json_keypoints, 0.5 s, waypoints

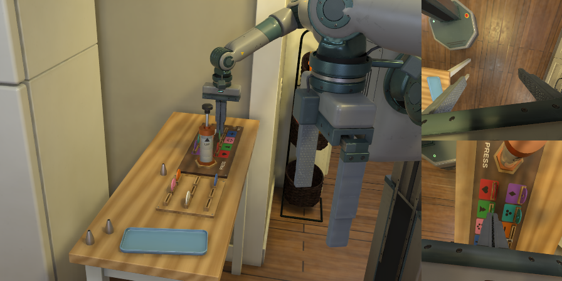R 335 -579 879, 0 0 -100, 95 -30 0, 2. L 352 433 1215, 0 0 -100, 0 100 0, 128. Base. Camera 564 931 1548, -12 -90 -42, -99 12 3
{"right": {"points": [335.3, -579.6, 999.3, 324.6, -575.9, 879.3, 345.4, -582.5, 879.2]}, "left": {"points": [352.3, 433.3, 1334.6, 352.0, 507.2, 1214.5, 352.0, 359.2, 1214.6]}, "base": [0.0, 0.0, 0.000]}

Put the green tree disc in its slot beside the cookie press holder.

{"right": {"points": [333.2, -580.5, 993.9, 323.1, -577.4, 874.0, 342.2, -583.5, 873.9]}, "left": {"points": [352.2, 434.0, 1334.3, 352.1, 508.0, 1214.3, 352.1, 360.0, 1214.4]}, "base": [-0.1, 0.1, 0.000]}
